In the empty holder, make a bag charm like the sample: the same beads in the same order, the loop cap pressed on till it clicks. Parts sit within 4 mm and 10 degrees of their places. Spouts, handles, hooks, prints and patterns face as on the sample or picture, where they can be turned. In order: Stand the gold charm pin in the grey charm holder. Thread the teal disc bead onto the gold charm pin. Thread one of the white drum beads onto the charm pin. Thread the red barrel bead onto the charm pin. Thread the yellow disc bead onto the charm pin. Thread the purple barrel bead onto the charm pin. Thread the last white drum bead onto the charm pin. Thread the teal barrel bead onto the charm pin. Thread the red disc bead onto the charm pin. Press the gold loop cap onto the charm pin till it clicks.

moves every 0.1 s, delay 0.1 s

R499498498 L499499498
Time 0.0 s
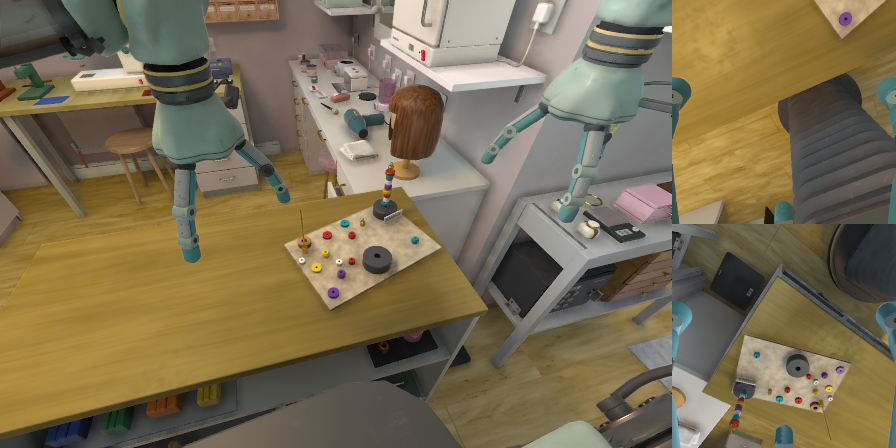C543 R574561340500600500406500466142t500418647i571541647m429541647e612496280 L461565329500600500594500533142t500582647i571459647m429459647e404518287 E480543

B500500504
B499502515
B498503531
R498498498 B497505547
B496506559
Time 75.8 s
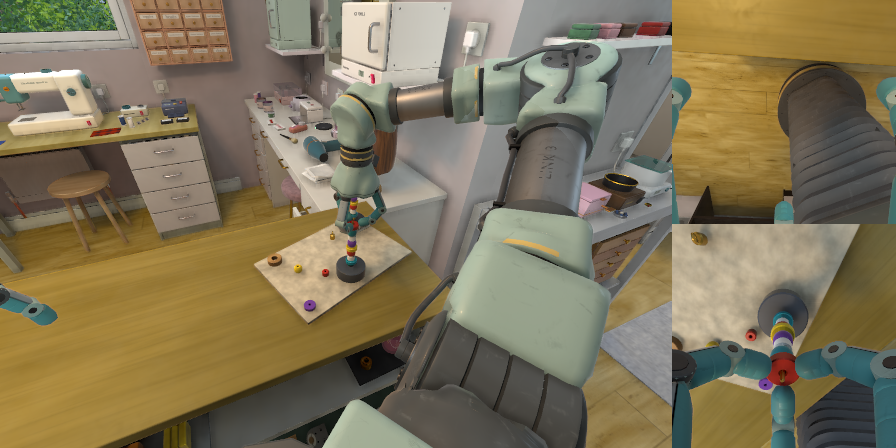C536 R508596380500600500553500415021t500481632i516509632m484509632e569521346 L408568284500600500555500583142t500582647i571459647m429459647e388521218 E443536

Rt500496500i504503500m496503500
hold
hold
Rt500499501
R500494500
R499486502500499500500i501500500
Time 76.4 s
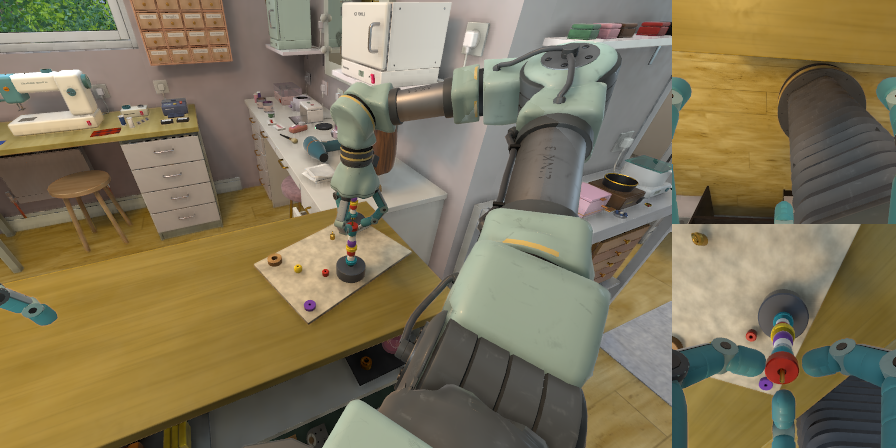C536 R508596381500600500553500415031t500476632i520512632m480511632e569521346 L408568284500600500555500583142t500582647i571459647m429459647e388521218 E443536

R496484512500497500500t500505500i496498501m504498501
R491490526500495500500
R486503540500494500500t500502500i498499500m502499500
R483517550500493500500t500502499i497498498m503498498
R482529552501493500500t500501500i499499500m501499500
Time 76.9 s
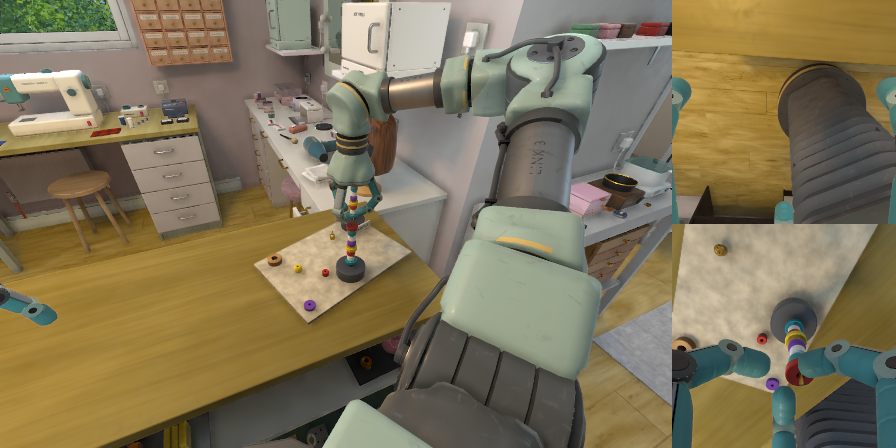C536 R506593388500600500557500418024t500480633i517510633m483510633e563520349 L408568284500600500555500583142t500582647i571459647m429459647e388521218 E443536

R483537550501492500500t500501499i497498499m503498499
R485543545501492500500t500503498i495497497m505497497
R487549539501492501500t500501500i501500500m500501500
R490549530501493501500t500500501i502501501m498501501
R493543519501494501500
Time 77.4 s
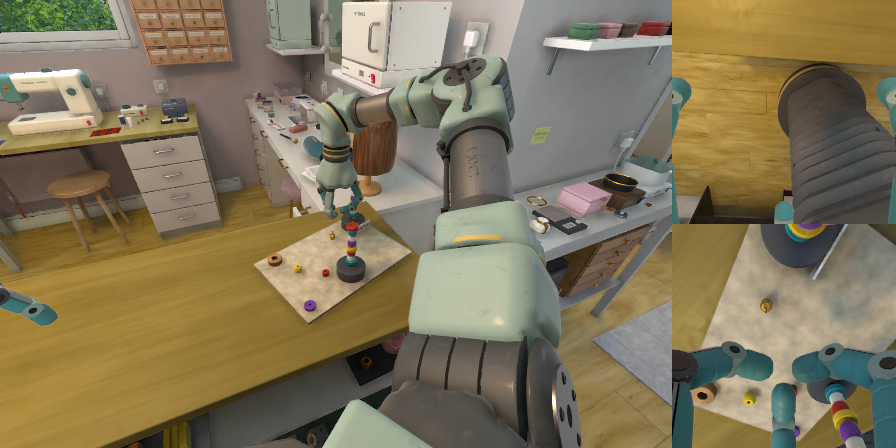C536 R499608408501600499565499424016t500483631i513508631m487508631e545528358 L408568284500600500555500583142t500582647i571459647m429459647e388521218 E443536

R497530509
R499516503
hold
hold
hold
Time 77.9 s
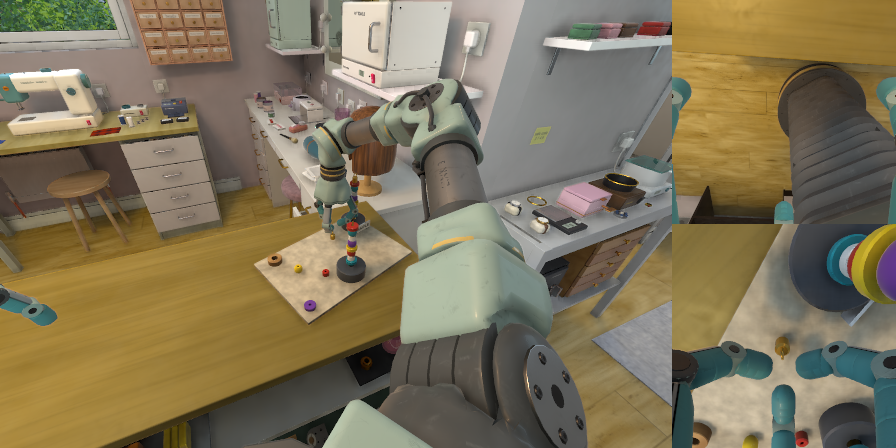C536 R497621413500600500569500428020t500482632i516509632m484509632e538535362 L408568284500600500555500583142t500582647i571459647m429459647e388521217 E443536

hold
R501508498
R501517498
R501523498
R500520498
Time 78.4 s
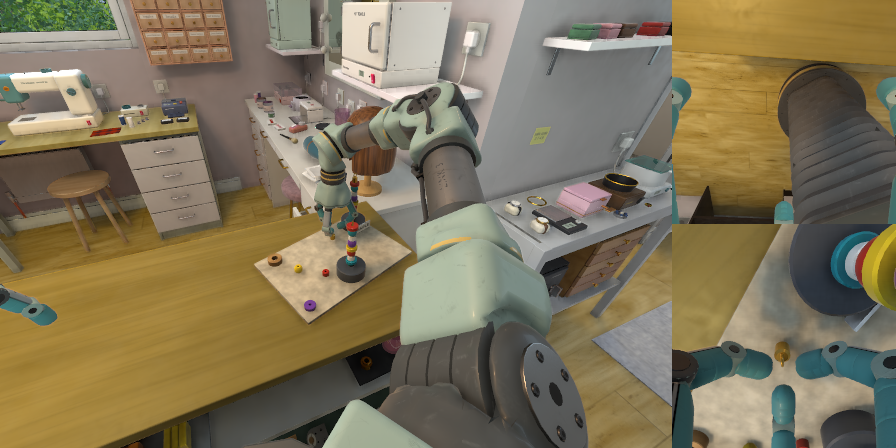C536 R497625413500600500569500428020t500482632i516509632m484509632e538536362 L408568284500600500555500583142t500582647i571459647m429459647e388521218 E443536

R500512498
R500505498
hold
Rt500504500i497498500m503499500
Rt500505500i496498500m504498500
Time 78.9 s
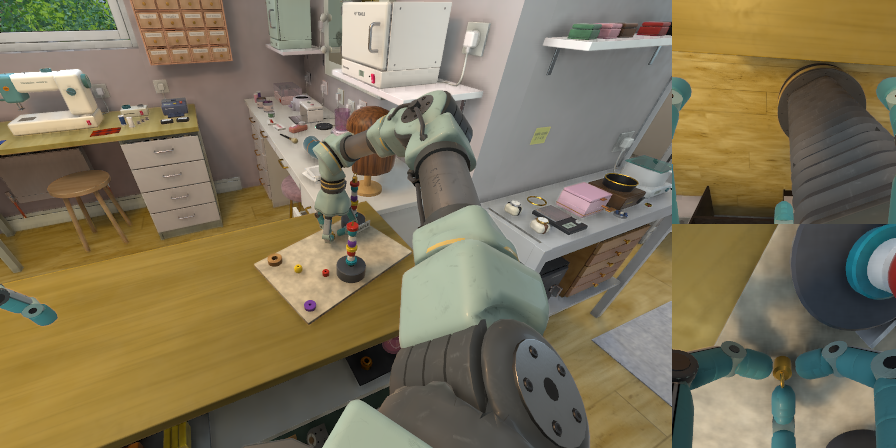C536 R497629413500600500569500427020t500482632i516509632m484509632e537539363 L408568284500600500555500583142t500582647i571459647m429459647e388521218 E443536

Rt500505500i496498500
Rt500504500i496498500m504498500
Rt500504500i496498500m504498500
Rt500502500i496498500m502499500
Rt500500499i499499499m501499499
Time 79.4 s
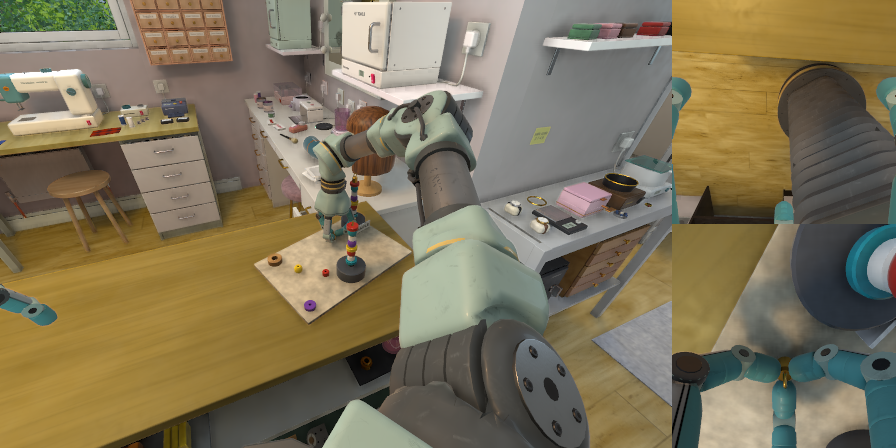C536 R497629413500600500569500427009t500488633i511506633m488507633e537539363 L408568284500600500555500583142t500582647i571459647m429459647e388521218 E443536

Rt500502497i496498496m504497496
Rt500503497m505497496
hold
Rt500503499i496498498m504498498
hold
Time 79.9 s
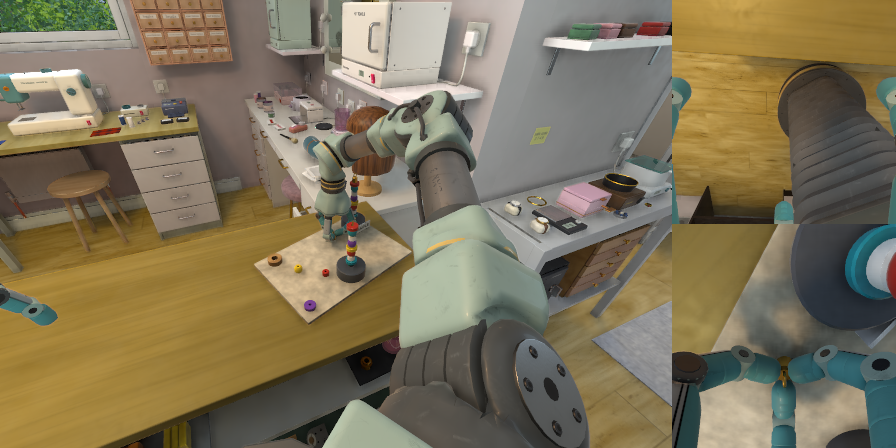C536 R497629413500600500569500427008t500488632i510506632m489506632e537539363 L408568284500600500555500583142t500582647i571459647m429459647e388521218 E443536

Ri496497498
hold
Rt500504498i495496497m505497497
R501492498i494496496m506497496
R501480497
R502464493i495496497m505497497
R504448486t500503498i496497497m504498497e519477491
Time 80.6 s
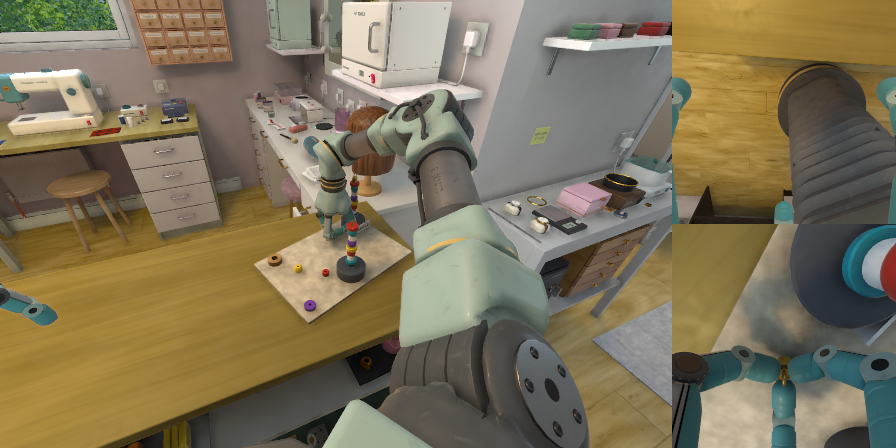C536 R498628413500600500569500428008t500488633i510506632m489506632e537538363 L408568284500600500555500583142t500582647i571459647m429459647e388521218 E443536

R507441478500504500500
R510442472500511500500
R511447468500518500500t500504497i495496496m505497497
R512452465500523500500
R513456462500524499500t500505497i494496495m506497496
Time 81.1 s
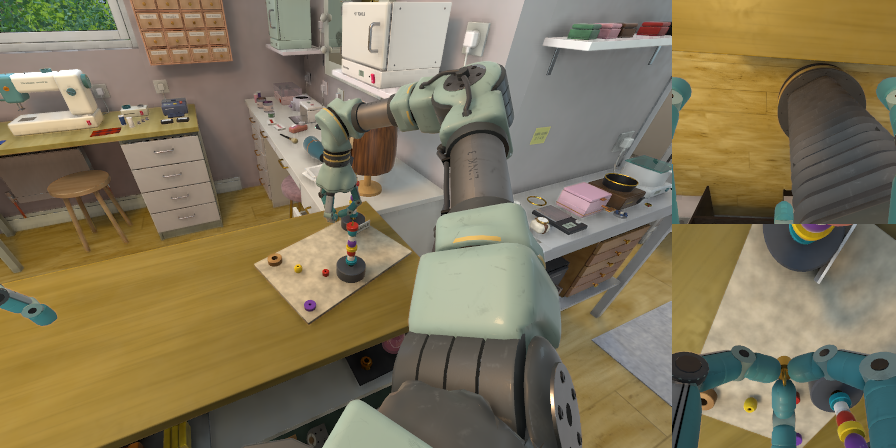C536 R500607406499600500562501422008t500488633i511506633m489506632e549527358 L408568284500600500555500583142t500582647i571459647m429459647e388521218 E443536

R514459459500524499500
R515463456499524499500
R516466454499524500500
R515475457499522500500
R512485464500518500500
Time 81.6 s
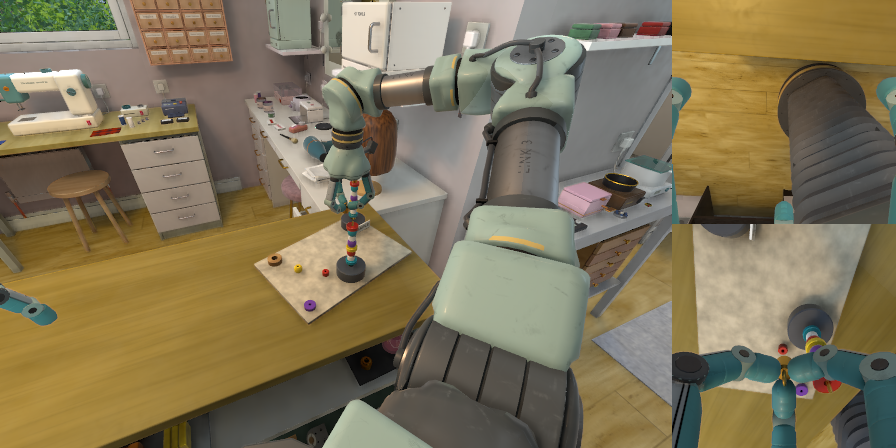C536 R505591390500600500532500405008t500488633i511506633m489506632e563520349 L408568284500600500555500583142t500582647i571459647m429459647e388521218 E443536

R508495475500513500500
R504499486t500504497i495496496m505497497
Rt500503498i496497497m504498498
hold
hold
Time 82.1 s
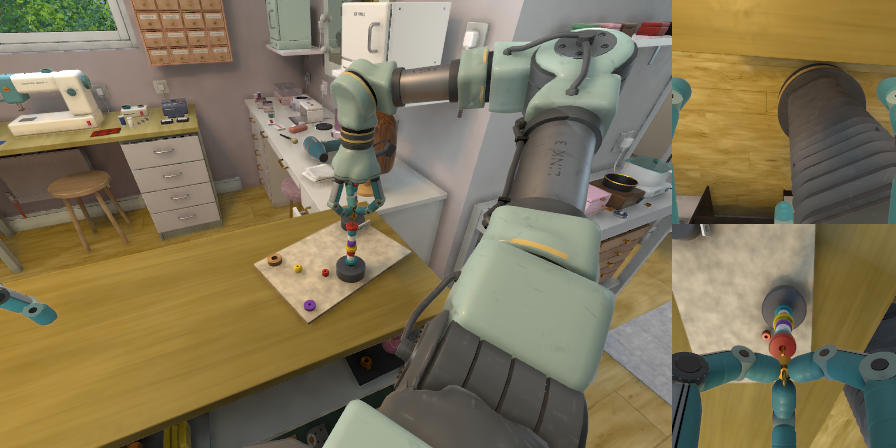C536 R508588380500600501515501401008t500488633i511506633m489506632e569518345 L408568285500600500555500583142t500582647i571459647m429459647e388521218 E443536

hold
R501502499
R500506499
R500510499
R500510499
R501507499
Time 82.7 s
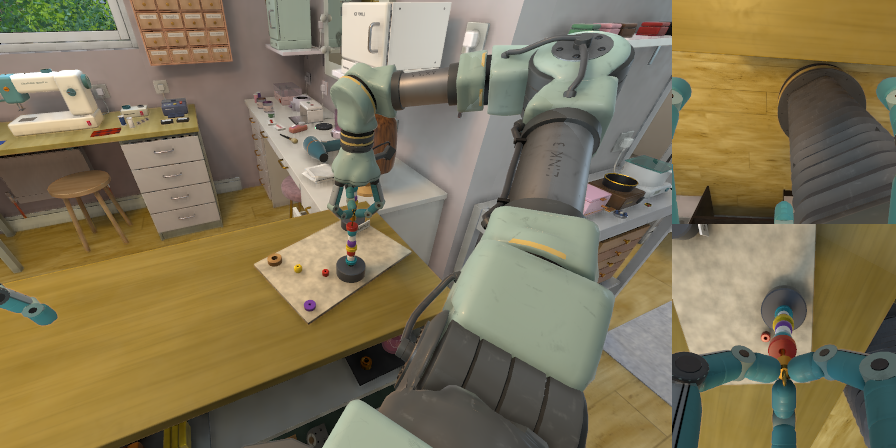C536 R508590380500600500515500401008t500488633i511506633m489506632e569519345 L408568284500600500555500583142t500582647i571459647m429459647e388521218 E443536

hold
hold
hold
hold
R500501498t500504497i495495496m505497497
R500504498t500508495i490493492m509494493
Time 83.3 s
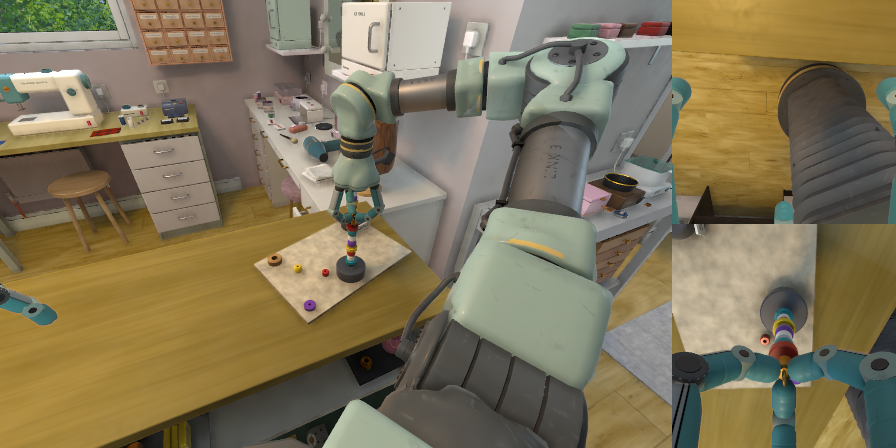C536 R508592380500600500515500401008t500488633i511506633m489506632e569520346 L408568284500600500555500583142t500582647i571459647m429459647e388521218 E443536

R500506498t500511492i486491488m513492489
R501507499
R501509498t500513490i484490485m515491487
R501510498t500514490i482489484m517490486
R501510498499500499500t500515488i481488482m519489483
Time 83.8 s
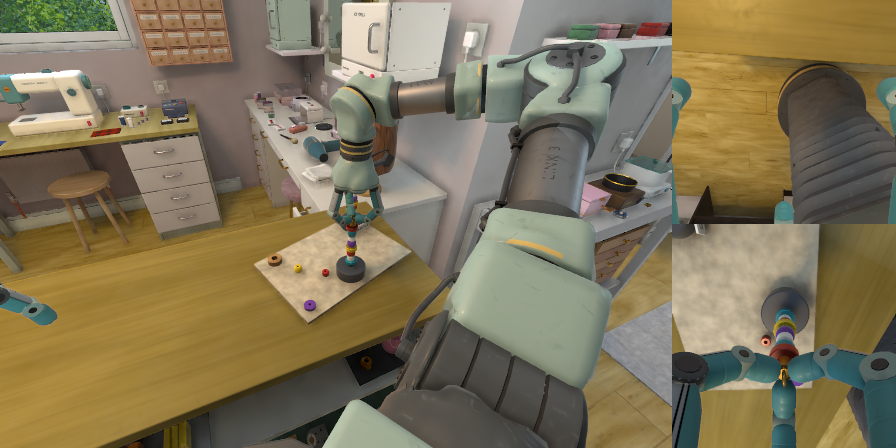C536 R508593381499600501515501401008t500488632i511506632m489506632e569521347 L408568285500600500555500583142t500582647i571459647m429459647e388521218 E443536

Ri480489483
R502510499t500515489
hold
R502510498
hold
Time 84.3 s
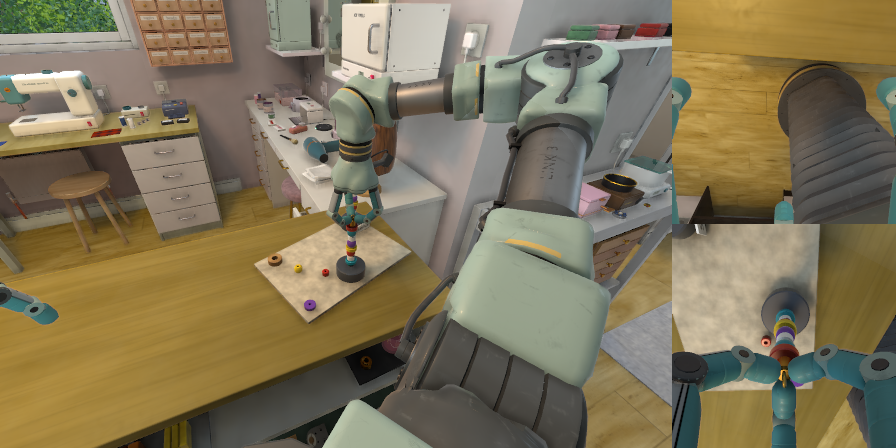C536 R508593381500600501515501401008t500488632i511506632m489506632e569521347 L408568285500600500555500583142t500582647i571459647m429459647e388521219 E443536

R502508498
R502503498
R502501498t500508495i489494492m511494492
R501500498t500500499i499500500m501500500
R501499498t500498500i501501500m499501500
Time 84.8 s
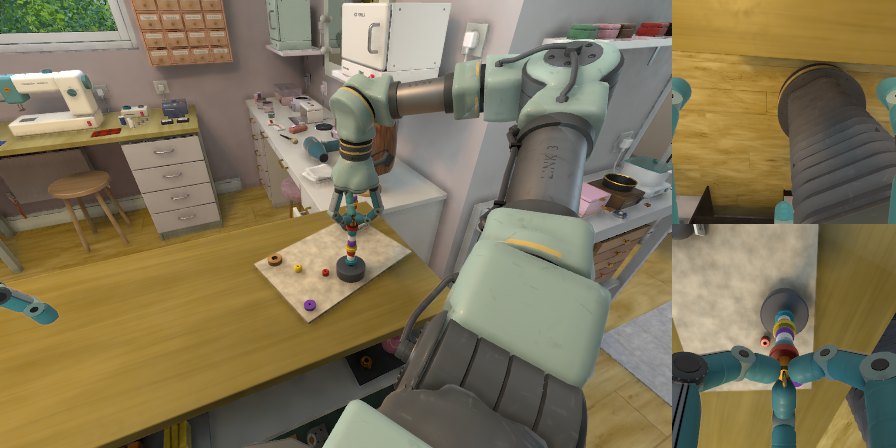C536 R508593381500600501515501401008t500488632i511506632m489506632e569521347 L408568285500600500555500583142t500582647i571459647m429459647e388521219 E443536

Rt500497500i502501500m498501500
R501498497t500496500i504502500m496502500
R500497498t500492500i508504500m493504500
R500490498t500492501i507504501m493504501
R500481498t500486501i512507501m488507501
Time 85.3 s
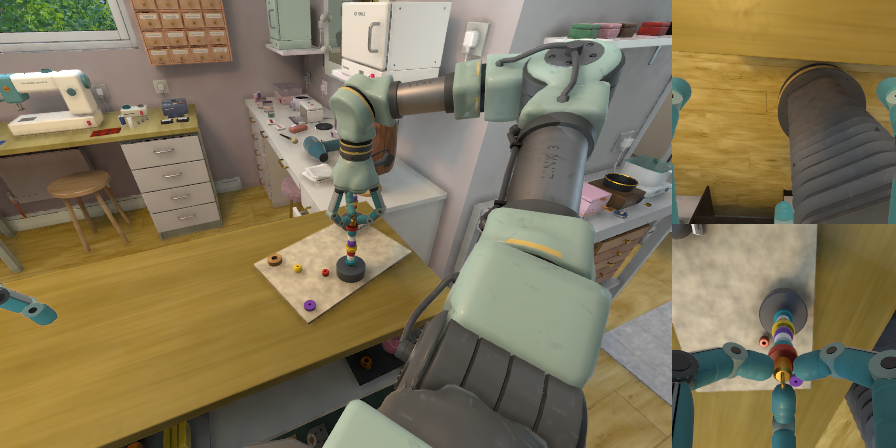C536 R508593380500600500515500401021t500481632i516509632m484509632e569521346 L408568284500600500555500583142t500582647i571459647m429459647e388521218 E443536

R501468496t500485506i516509508m485509508e498487494
R501456492t500486507
R500450484m492505505
R500448474
R500455466
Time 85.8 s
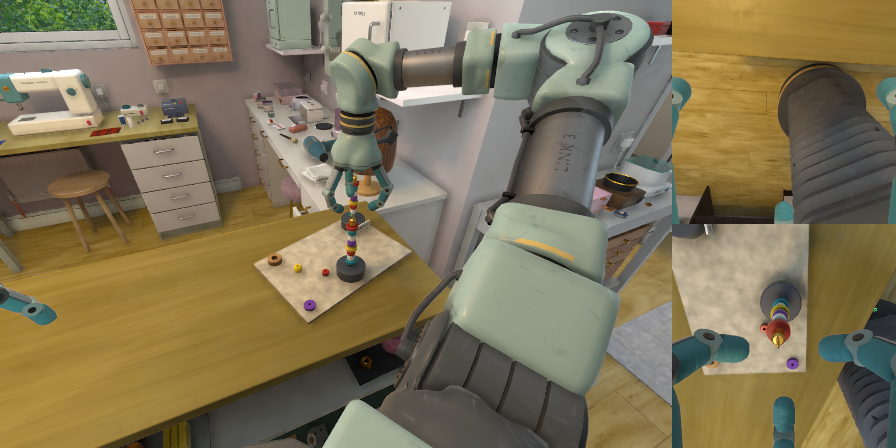C536 R508579378500600500515500401058t500463639i532518640m468519639e569514342 L408568284500600500555500583142t500582647i571459647m429459647e388521218 E443536

R500465463t500499500
R500477470
R500487481
hold
hold
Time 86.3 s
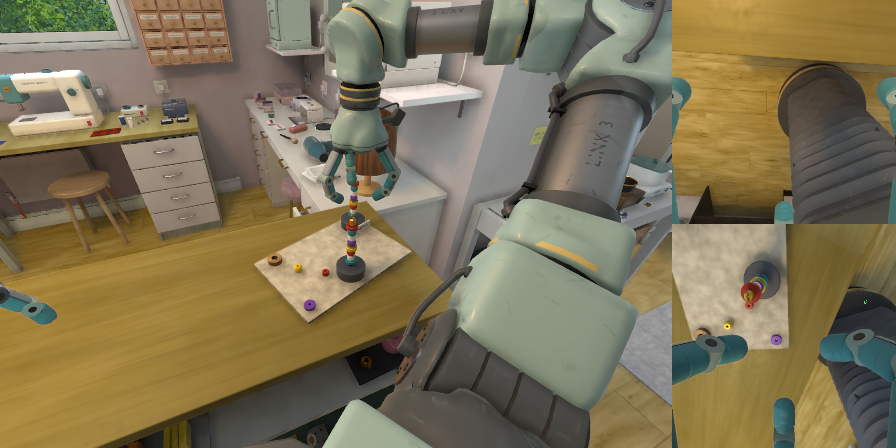C536 R508567367500600500515500401060t500462639i533519640m467519639e571506336 L408568285500600500555500583142t500582647i571459647m429459647e388521218 E443536

hold
hold
hold
hold
hold
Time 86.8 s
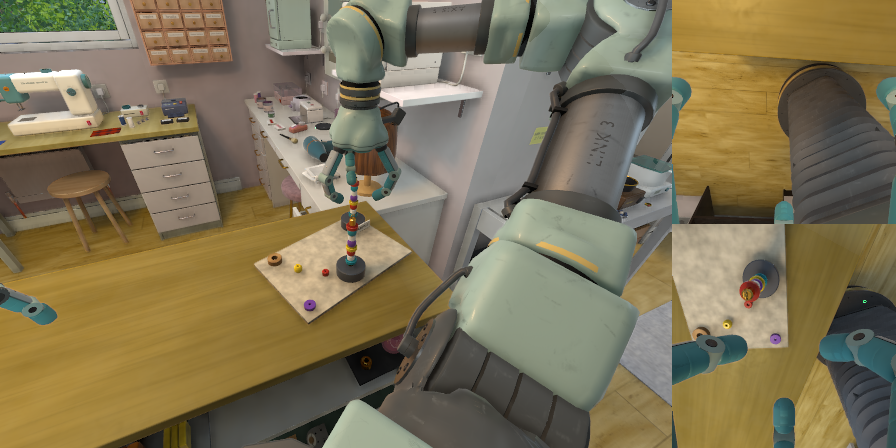C536 R508567367500600500515500401060t500462639i533519640m467519639e571506335 L408568285500600500555500583142t500582647i571459647m429459647e388521218 E443536

hold
hold
hold
hold
hold
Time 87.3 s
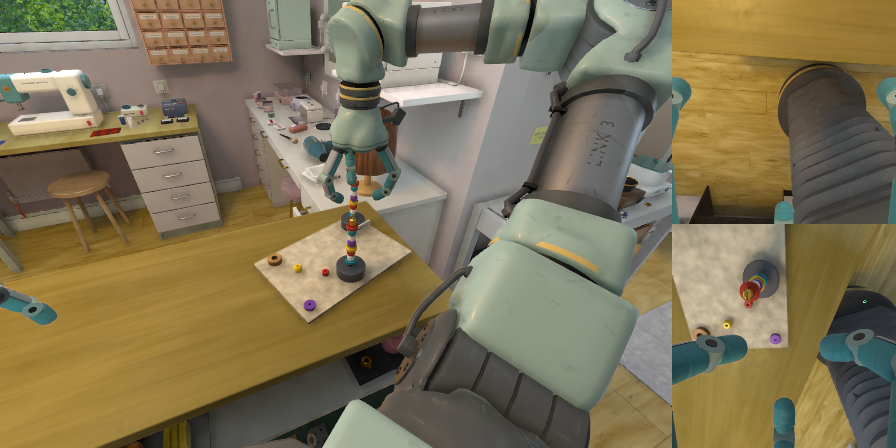C536 R508567367500600500515500401060t500462639i533519640m467519639e571506335 L408568285500600500555500583142t500582647i571459647m429459647e388521218 E443536

done
